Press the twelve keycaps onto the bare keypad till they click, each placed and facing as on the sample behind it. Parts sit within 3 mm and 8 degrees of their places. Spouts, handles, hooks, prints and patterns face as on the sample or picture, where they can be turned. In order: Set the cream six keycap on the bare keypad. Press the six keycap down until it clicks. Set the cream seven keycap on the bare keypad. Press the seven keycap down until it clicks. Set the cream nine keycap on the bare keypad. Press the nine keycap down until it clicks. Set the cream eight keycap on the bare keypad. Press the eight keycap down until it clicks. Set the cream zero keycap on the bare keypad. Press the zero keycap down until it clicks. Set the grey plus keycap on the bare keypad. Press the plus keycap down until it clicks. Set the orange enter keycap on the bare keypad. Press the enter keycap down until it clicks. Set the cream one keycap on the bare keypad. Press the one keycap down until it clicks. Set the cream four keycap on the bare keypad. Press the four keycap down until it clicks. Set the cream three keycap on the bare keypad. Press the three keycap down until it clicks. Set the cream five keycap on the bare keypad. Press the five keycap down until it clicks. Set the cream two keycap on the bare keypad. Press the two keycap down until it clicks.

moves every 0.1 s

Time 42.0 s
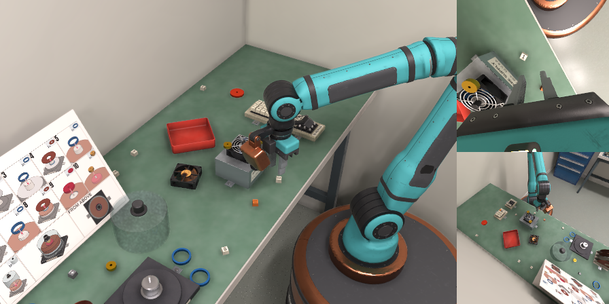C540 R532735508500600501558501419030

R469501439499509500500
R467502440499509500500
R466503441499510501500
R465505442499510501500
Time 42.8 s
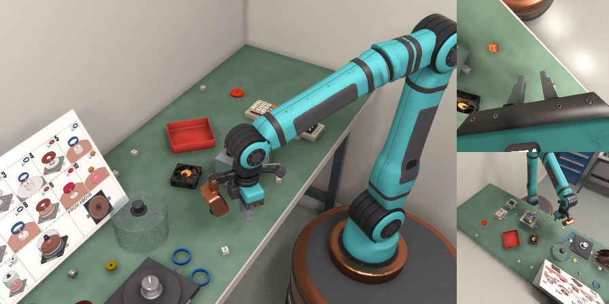C540 R509739468500600501538501408030

R466521455499507500500
R472524465
R482525477500503500500
R490522487
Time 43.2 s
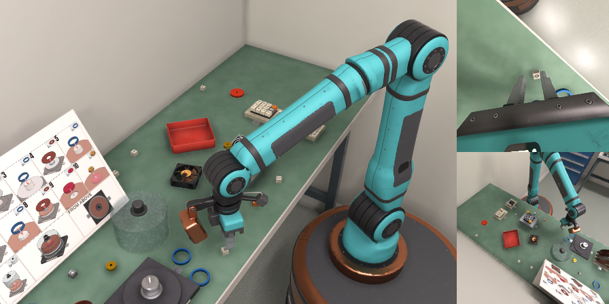C540 R498747454501600500532500405030

R497517494
R500513498499500501500
R501508500
hold
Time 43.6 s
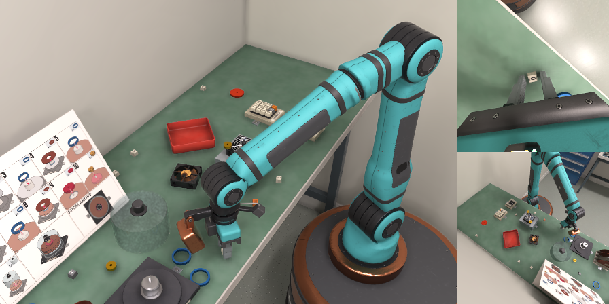C540 R497753453500600500532500405030

hold
hold
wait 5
R502498501500500500481
hold
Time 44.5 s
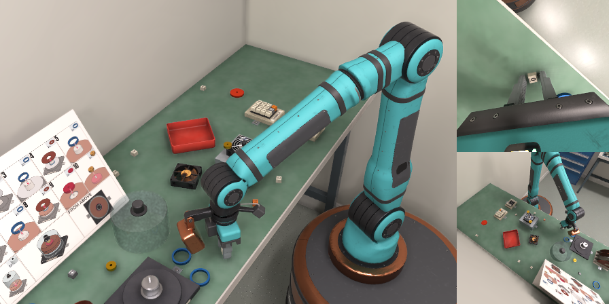C540 R497753453500600500532500405018

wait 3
R501499500
hold
hold
R502490502500501500500
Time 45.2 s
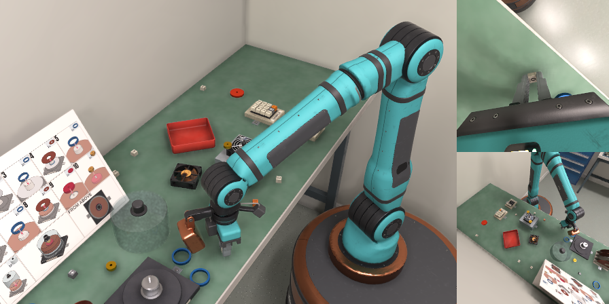C540 R497753453500600500532500405016

R504481505500503500500
R512471518500510500500
R520468531500519500500
R528469545500528501500
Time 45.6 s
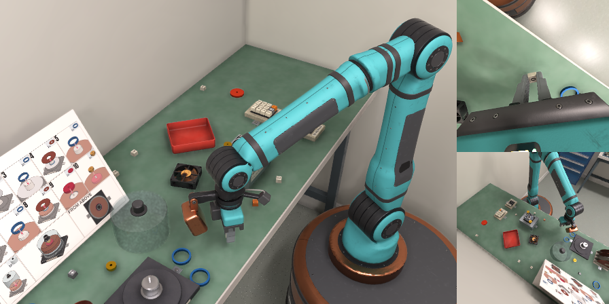C540 R501744460500600500518499402016

R532474553500534500500
R534481556501536500500
R535485558501537500500
R535488558501537500500
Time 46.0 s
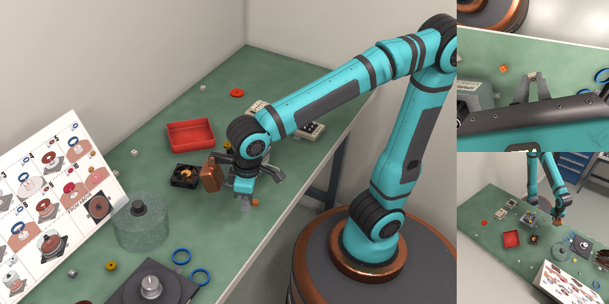C540 R512738480500600499475499403016

R536490560501537500500
R536492560501537500500
R536494560501537500500
R536495559501537500500
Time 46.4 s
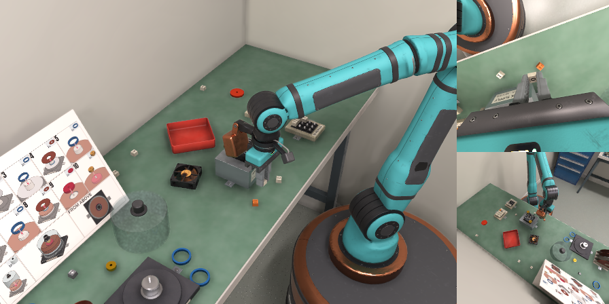C540 R524735500500600499435499424016

R536496559501537499500
R535497559501538499500
R536499560501538499500
R535499559501537500500
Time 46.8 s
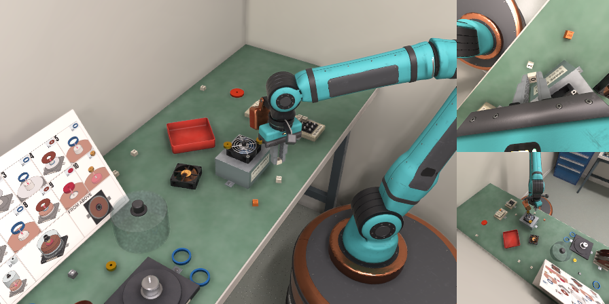C540 R536734521500600499408499460016

R535500558502536500500
R533501555502534500500
R532502554502533499500
R530503552501532499500
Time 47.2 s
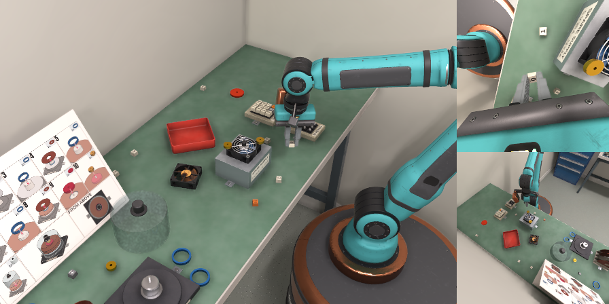C540 R547735541499600499400499501016

R530503551501532499500
R529505550501531499500
R530506550501530499500
R529507551501528499500
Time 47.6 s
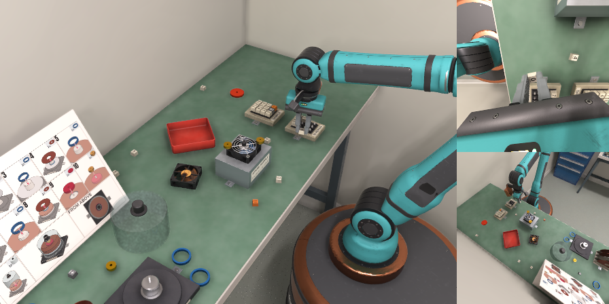C540 R557737558499600499407500537016

R527509548501522499500
R524511543502515499500
R518513531502508499500
R512515520
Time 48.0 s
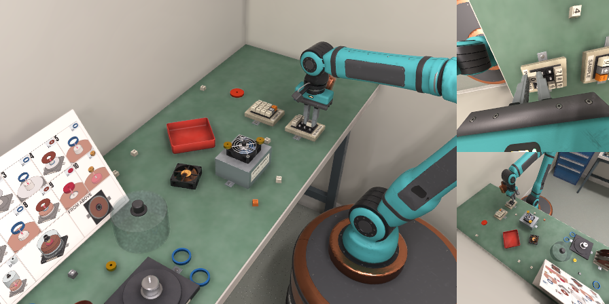C540 R565741571500600500415500553016

R506515510
R502514505
R501510501500500500500
R500507500
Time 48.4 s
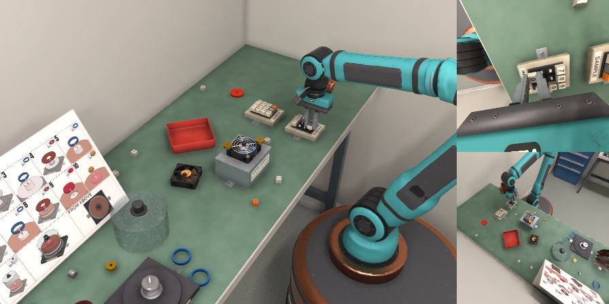C540 R566745573500600500415500553016

R501504500
hold
hold
R500500500500500500514
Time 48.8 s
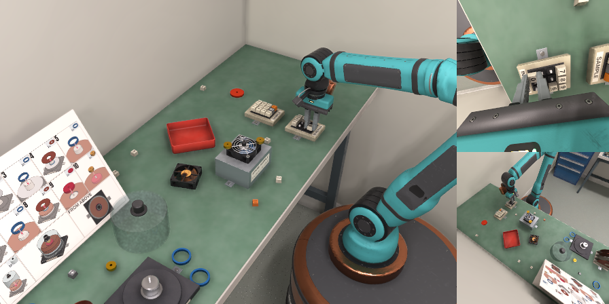C540 R566746573500600500415500553016

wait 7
R500499499
hold
hold
hold
R500495500
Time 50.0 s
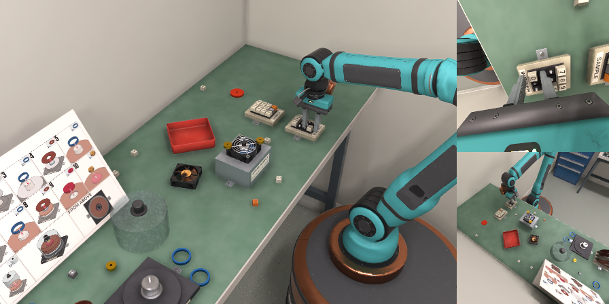C540 R566746573500600500415500553030

R501491499
R508491494
R514495490
R514502490
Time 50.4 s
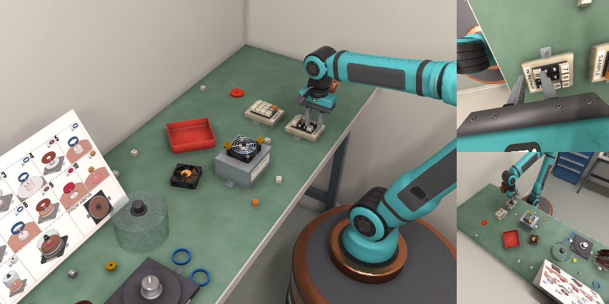C540 R568744571500600500416500553030

R508508494
R502517498
R500522500
R500523500
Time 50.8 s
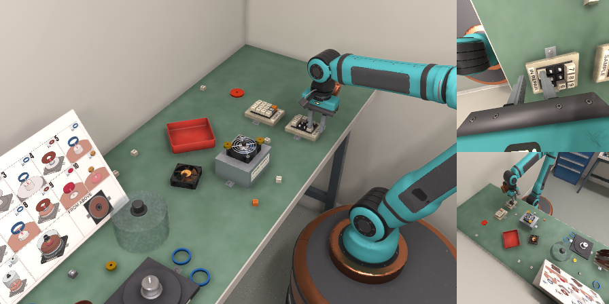C540 R569745570498600501416498553029

hold
hold
hold
R500507500
R500494500
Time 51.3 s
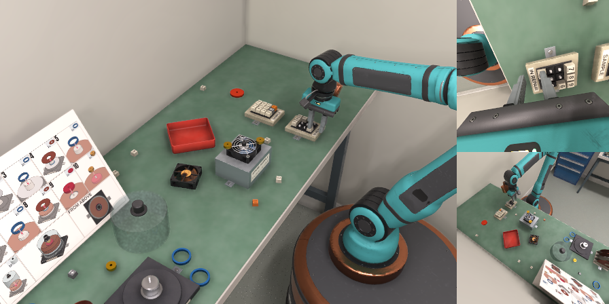C540 R569745570497600502416497553030

R499483499
R496473496
R487463489
R476459481500499500500
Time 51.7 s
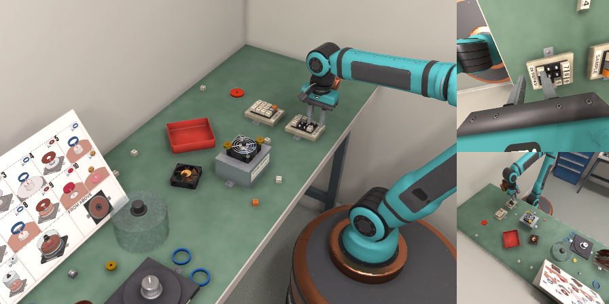C540 R568738569500600500416500554030

R465458472
R458462466500499501500
R454468462
R451473461500499501500
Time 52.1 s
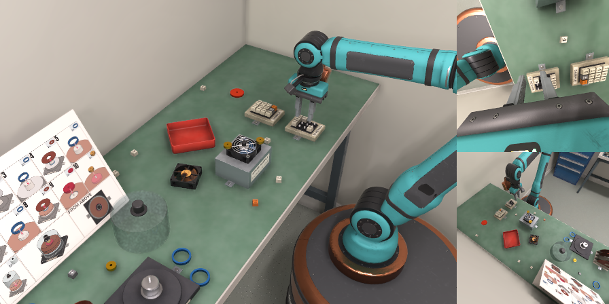C540 R555725559500600501415499553030

R449478459
R447481458500499502500
R445483456
R445485456499499502500
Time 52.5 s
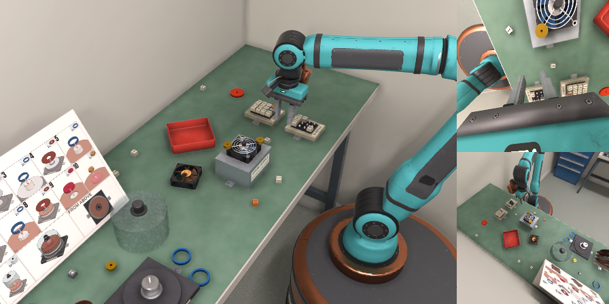C540 R537718544499600502415498552030

R444487455
R444489455500499501500
R444491454500499502500
R445492454
